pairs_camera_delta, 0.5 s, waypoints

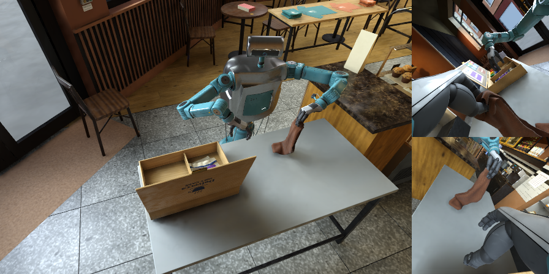R 187 -7 1359, 6 72 70, 97 12 -21, 72, tips 15 4 125, 21 90 125, 4 91 126. L 504 -74 1340, -38 80 47, 78 0 62, 2, tips 13 -34 125, 17 -51 125, 5 -51 126. Base. Camera 1162, -2 -71 -70

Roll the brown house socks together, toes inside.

R: position x=+0 y=+0 z=+0 grip=-1 thumb thumb_x=+0 thumb_y=+0 thumb_z=+0 index index_x=+0 index_y=+0 index_z=+0 middle middle_x=+0 middle_y=+0 middle_z=+0 | L: position x=-70 y=-23 z=-62 rotation rx=-1.9 ry=-1.3 rz=+3.5 grip=-2 thumb thumb_x=+4 thumb_y=-24 thumb_z=-9 index index_x=+2 index_y=+15 index_z=-6 middle middle_x=+0 middle_y=+7 middle_z=-4 | base forward=+0 left=+0 turn_left=+0.0
